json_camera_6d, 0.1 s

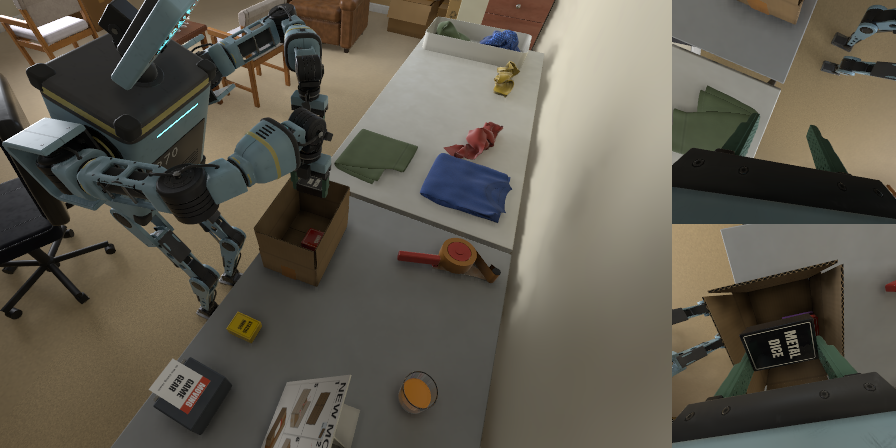R -74 -103 946, -2 62 78, 94 29 -20, 79. L -87 -328 1127, -3 63 78, -96 -23 16, 66. Base. Camera 905, 3 -63 -78
{"right": {"position": [-0.074, -0.103, 0.946], "rotation": [0.352, -0.725, 0.592, 0.936, 0.289, -0.202], "gripper": 0.079}, "left": {"position": [-0.087, -0.328, 1.127], "rotation": [-0.280, 0.744, -0.606, -0.960, -0.234, 0.156], "gripper": 0.066}, "base": [0.000, 0.000, 0.000]}

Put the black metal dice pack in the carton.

{"right": {"position": [-0.067, -0.108, 0.977], "rotation": [0.359, -0.728, 0.584, 0.933, 0.292, -0.209], "gripper": 0.069}, "left": {"position": [-0.087, -0.328, 1.127], "rotation": [-0.280, 0.744, -0.607, -0.960, -0.233, 0.157], "gripper": 0.066}, "base": [0.000, 0.000, 0.000]}
